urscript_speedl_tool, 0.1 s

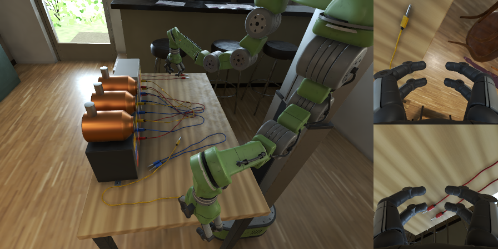R -46 603 1202, 2 100 3, -87 0 50, 33, tips 18 -25 130, 18 24 130, -18 25 130, -18 -25 130. L 70 573 231, 0 100 0, 60 0 -80, 34, tips 18 25 131, 18 -25 131, -18 -25 130, -18 25 131. Base. Camera 672, 4 66 75, 100 -6 0

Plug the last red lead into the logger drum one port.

speedl(in_tool([-0.118, 0.019, 0.031, 0.06, 0.01, 1.25]), a=5) # right
rq_move(187) # right
set_thumb([0.000, 0.000, 0.000]) # right
set_index([0.000, 0.000, 0.000]) # right
set_middle([0.000, 0.000, 0.000]) # right
set_ring([0.000, 0.000, 0.000]) # right
speedl(in_tool([0.000, 0.000, 0.000, 0.00, 0.00, 0.00]), a=5) # left
rq_move(188) # left
set_thumb([0.000, 0.000, 0.000]) # left
set_index([0.000, 0.000, 0.000]) # left
set_middle([0.000, 0.000, 0.000]) # left
set_ring([0.000, 0.000, 0.000]) # left
set_base([0.000, 0.000, 0.00])
